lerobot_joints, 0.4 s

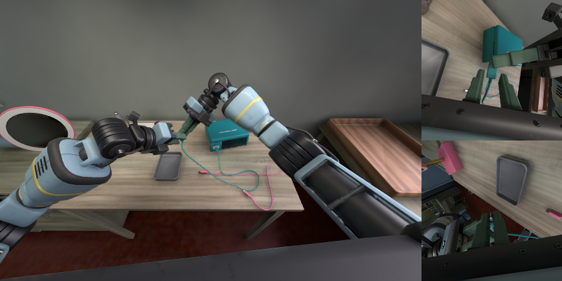R joints 92 1 -46 50 -87 93 26, 567 60 175, -33 68 -65, 13 -65 -75, 8. L joints 74 38 -51 120 -131 65 75, 533 73 177, 54 -56 -63, -6 -77 64, 26. Torso joints 427. Base. Head -5 47. Camera 183 -7 536, 68 -6 -73, -9 -100 0
{"right_j1.pos": 92.4, "right_j2.pos": 0.9, "right_j3.pos": -46.3, "right_j4.pos": 50.5, "right_j5.pos": -87.3, "right_j6.pos": 93.1, "right_j7.pos": 26.2, "right_grip.pos": 7, "left_j1.pos": 73.7, "left_j2.pos": 38.2, "left_j3.pos": -50.8, "left_j4.pos": 120.3, "left_j5.pos": -130.5, "left_j6.pos": 65.4, "left_j7.pos": 75.3, "left_grip.pos": 24, "t1.pos": 426.9, "forward.pos": 0.0, "left.pos": 0.0, "turn_left.pos": 0.0, "pan.pos": -5.0, "tilt.pos": 46.9}

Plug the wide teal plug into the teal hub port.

{"right_j1.pos": 92.4, "right_j2.pos": 0.9, "right_j3.pos": -46.3, "right_j4.pos": 50.4, "right_j5.pos": -87.3, "right_j6.pos": 93.1, "right_j7.pos": 26.2, "right_grip.pos": 0, "left_j1.pos": 73.8, "left_j2.pos": 37.1, "left_j3.pos": -51.8, "left_j4.pos": 118.6, "left_j5.pos": -131.6, "left_j6.pos": 64.5, "left_j7.pos": 75.0, "left_grip.pos": 24, "t1.pos": 427.0, "forward.pos": 0.1, "left.pos": 0.1, "turn_left.pos": 0.0, "pan.pos": -5.1, "tilt.pos": 46.9}
